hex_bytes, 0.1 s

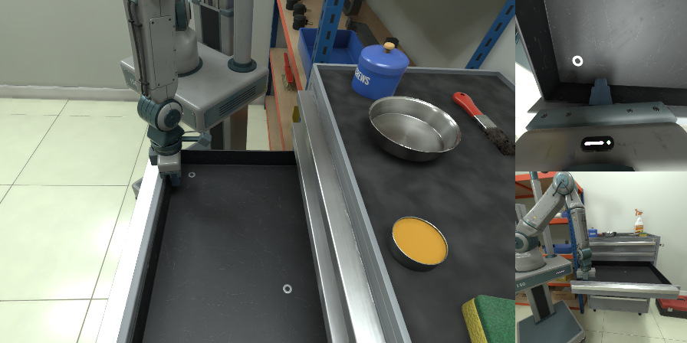R -179 605 501, 0 100 -1, 19 -1 -98, 0. Camera 634, 5 74 67, 100 -6 0

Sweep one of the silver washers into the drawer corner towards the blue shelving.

7E07FA801800800800FFF
